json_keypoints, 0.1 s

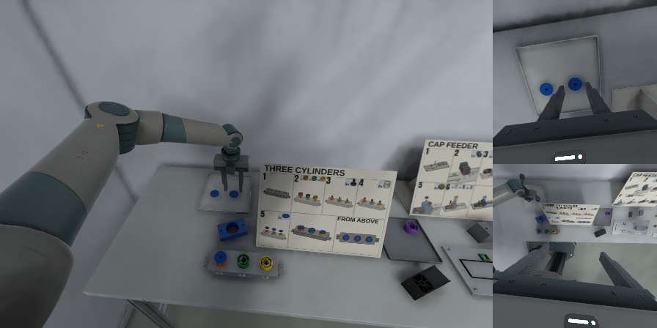R 488 -190 705, 0 0 -100, 0 -100 0, 128. L 698 199 51, 0 0 -100, 13 -99 0, 52. Base. Camera 139 18 703, 73 16 -66, 22 -98 0
{"right": {"points": [487.8, -189.6, 824.6, 487.6, -115.6, 704.6, 487.6, -263.6, 704.6]}, "left": {"points": [697.8, 199.0, 170.8, 702.9, 163.1, 50.9, 693.3, 234.2, 50.7]}, "base": [0.0, 0.0, 0.000]}

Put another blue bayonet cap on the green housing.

{"right": {"points": [487.6, -189.5, 824.6, 487.4, -115.5, 704.6, 487.4, -263.5, 704.6]}, "left": {"points": [697.8, 197.5, 149.4, 702.9, 161.7, 29.5, 693.3, 232.8, 29.3]}, "base": [0.1, 0.1, 0.000]}
